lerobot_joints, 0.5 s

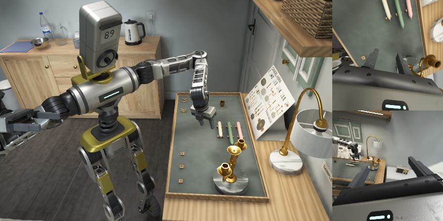R joints -40 54 95 135 -40 62 -41, 260 -297 521, 69 72 -7, 69 -63 36, 110. L joints 96 74 -101 125 75 -95 -27, 360 349 202, 6 28 -96, 98 18 12, 50. Torso joints 470. Base. Camera 992 -391 983, -64 50 -58, 64 76 -6
{"right_j1.pos": -40.2, "right_j2.pos": 54.2, "right_j3.pos": 95.4, "right_j4.pos": 135.3, "right_j5.pos": -39.6, "right_j6.pos": 62.0, "right_j7.pos": -41.0, "right_grip.pos": 100, "left_j1.pos": 95.8, "left_j2.pos": 73.7, "left_j3.pos": -101.1, "left_j4.pos": 125.1, "left_j5.pos": 75.3, "left_j6.pos": -94.9, "left_j7.pos": -27.5, "left_grip.pos": 46, "t1.pos": 470.0, "forward.pos": 0.0, "left.pos": 0.0, "turn_left.pos": 0.0}

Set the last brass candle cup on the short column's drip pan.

{"right_j1.pos": -40.3, "right_j2.pos": 54.6, "right_j3.pos": 95.8, "right_j4.pos": 135.1, "right_j5.pos": -39.6, "right_j6.pos": 62.0, "right_j7.pos": -40.6, "right_grip.pos": 100, "left_j1.pos": 90.2, "left_j2.pos": 100.5, "left_j3.pos": -103.1, "left_j4.pos": 135.8, "left_j5.pos": 59.6, "left_j6.pos": -91.2, "left_j7.pos": 8.8, "left_grip.pos": 46, "t1.pos": 467.8, "forward.pos": 0.0, "left.pos": 0.0, "turn_left.pos": 0.0}
